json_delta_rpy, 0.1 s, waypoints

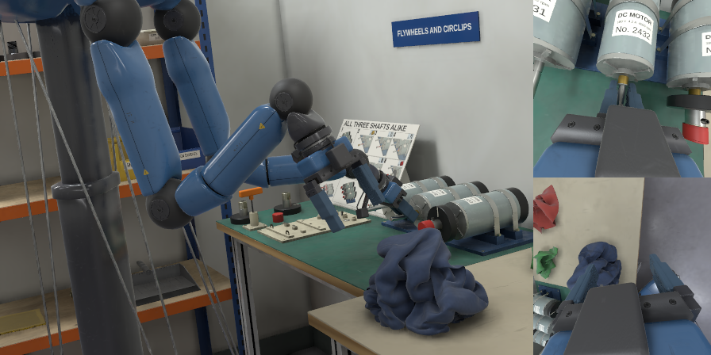R 506 -306 259, 43 -9 -90, -65 -72 -24, 94. L 595 352 78, 56 40 -73, 58 -81 0, 20. Camera 595 -1547 562, -19 97 -18, 98 17 -11

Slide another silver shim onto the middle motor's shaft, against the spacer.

{"right": {"position": {"x": 0.3, "y": -0.3, "z": -0.9}, "rotation": {"roll": 0.2, "pitch": 0.3, "yaw": 0.0}}, "left": {"position": {"x": 0.1, "y": 0.3, "z": -0.3}, "rotation": {"roll": -0.1, "pitch": -0.2, "yaw": -0.2}, "grip": 0.36}}
